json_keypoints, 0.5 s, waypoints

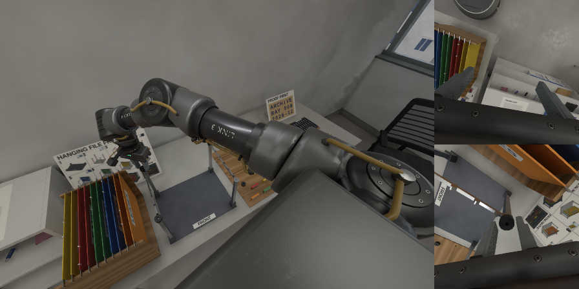R 647 -55 277, 0 0 -100, 78 62 0, 33. L 409 442 535, 0 0 -100, 0 100 0, 110. Base. Head -38 47. Camera 113 -49 872, 54 -42 -73, -62 -79 0
{"right": {"points": [647.4, -54.8, 397.1, 626.6, -71.7, 277.1, 668.3, -38.6, 277.0]}, "left": {"points": [408.6, 442.0, 655.5, 408.6, 507.0, 535.5, 408.7, 377.0, 535.5]}, "base": [0.0, 0.0, 0.000], "head": [-0.664, 0.820]}

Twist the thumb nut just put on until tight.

{"right": {"points": [647.9, -53.9, 396.8, 630.5, -53.5, 276.8, 664.7, -54.7, 276.7]}, "left": {"points": [408.6, 442.2, 655.4, 408.5, 507.2, 535.4, 408.6, 377.2, 535.4]}}
